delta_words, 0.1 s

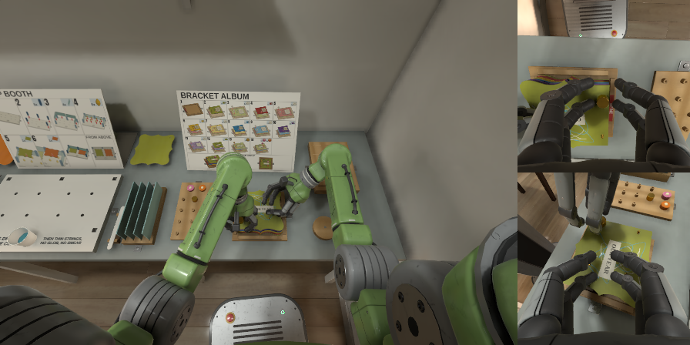R 40 703 325, -67 71 -23, -34 -1 94, 20, tips 19 -18 147, 18 18 147, -18 18 147, -18 -18 147. L -60 709 270, 0 99 -14, -100 0 0, 28, tips 18 22 147, 18 -22 147, -18 -22 147, -18 22 146. Base. Head -5 57. Camera 781, 0 84 55, 100 0 0

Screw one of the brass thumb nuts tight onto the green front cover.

R down 6 near 2 tipaway 0 open 1t500500500i500501500m500501501r500499501 L right 8 away 2 ccw 28 open 1i500499500m500500500r500500500 B500500500
